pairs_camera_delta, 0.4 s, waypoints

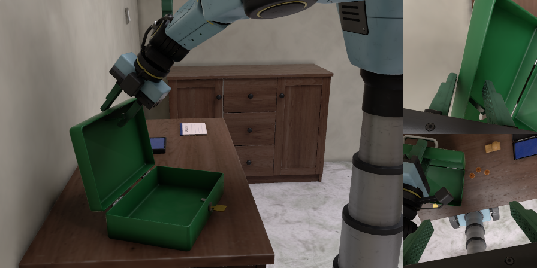R -73 -253 922, 1 95 31, -5 -31 95, 110. L -181 -43 885, -61 66 43, 73 68 -2, 38. Camera 1287, -1 -95 -31

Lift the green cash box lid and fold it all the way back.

R: position x=+0 y=+0 z=+0 | L: position x=+22 y=-15 z=-14 rotation rx=+0.2 ry=+0.2 rz=-0.4 grip=+8
